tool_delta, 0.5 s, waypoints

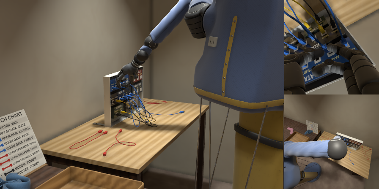R -154 478 2263, -59 77 24, -71 -36 -60, 0, tips 0 -30 165, 15 -3 168, -15 -25 119. Base. Camera 1573, 0 23 97, 100 0 0

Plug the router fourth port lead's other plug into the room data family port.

R497502502501501500501t500515495i500478484m500500500 B500500500
